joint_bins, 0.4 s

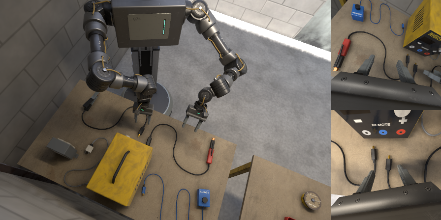R joints 92 2 -119 104 -72 -28 30, 515 -77 123, 41 -10 -91, -28 -96 -2, 64. L joints 55 37 -50 105 -69 -35 -71, 613 176 203, 54 -37 -76, -41 -90 14, 62. Torso joints 839. Base. Camera 970 -104 1238, -41 14 -90, 14 99 9

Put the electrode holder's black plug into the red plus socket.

112 107 107 104 124 112 155 141 142 74 98 64 131 102 111 138 127 128 128 128
